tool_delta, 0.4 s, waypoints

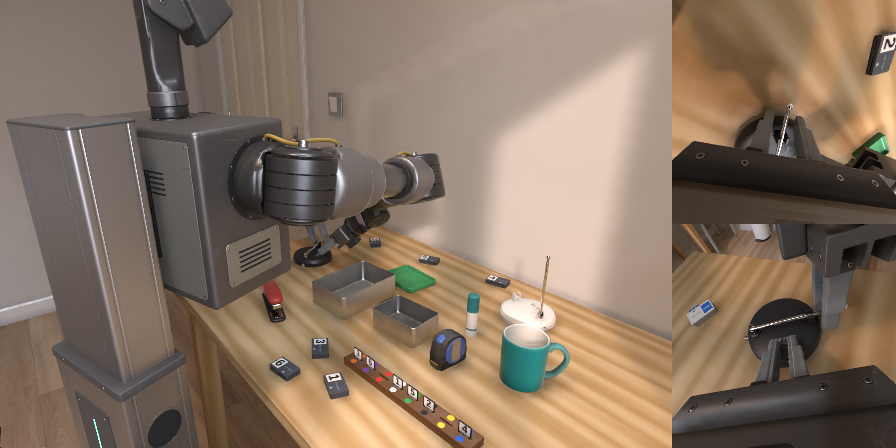R -49 527 1251, -69 66 29, 39 0 92, 13. L -63 533 1327, 29 95 -12, 88 -31 -37, 28. Base. Camera 566, -1 34 94, 100 3 0

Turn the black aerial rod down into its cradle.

R514496482500499500500 L489503439500500500500 B500500500
